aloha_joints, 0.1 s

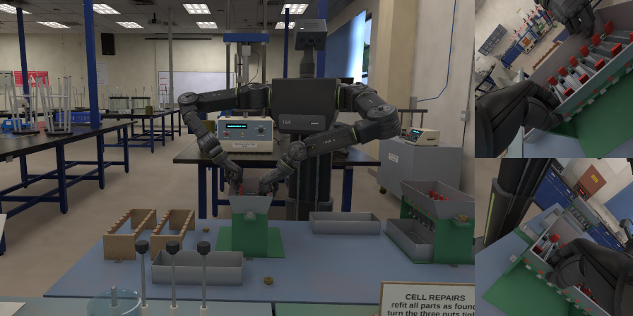R joints 73 73 -106 119 109 -50 -81, 318 -226 195, 0 0 -100, -34 94 0, 0, tips 12 31 104, 22 44 105, 7 45 104, -8 36 47, -18 35 43. L joints 76 26 -107 102 60 -35 18, 442 -42 194, 0 0 -100, -33 94 -1, 1, tips 13 -31 104, 21 -44 105, 5 -44 105, -8 -36 47, -18 -36 42. Torso joints 912. Base. Camera 1673 333 562, -91 -37 -17, -37 93 1
[1.329, 0.457, -1.864, 1.786, 1.051, -0.603, 0.315, 0.01, 0.013, -0.031, 0.104, 0.021, -0.044, 0.105, 0.005, -0.044, 0.105, -0.008, -0.036, 0.047, -0.018, -0.036, 0.042, 1.267, 1.279, -1.858, 2.078, 1.897, -0.880, -1.414, 0.01, 0.012, 0.031, 0.104, 0.022, 0.044, 0.105, 0.007, 0.045, 0.104, -0.008, 0.036, 0.047, -0.018, 0.035, 0.043, 0.912, 0.000, 0.000, 0.000]

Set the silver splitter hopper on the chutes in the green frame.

[1.331, 0.455, -1.866, 1.783, 1.058, -0.605, 0.311, 0.04, 0.013, -0.030, 0.104, 0.021, -0.046, 0.105, 0.005, -0.047, 0.105, -0.008, -0.035, 0.047, -0.018, -0.035, 0.043, 1.267, 1.277, -1.859, 2.076, 1.894, -0.880, -1.412, 0.04, 0.012, 0.030, 0.104, 0.022, 0.046, 0.105, 0.007, 0.047, 0.104, -0.009, 0.035, 0.047, -0.018, 0.035, 0.043, 0.912, 0.000, 0.000, 0.000]
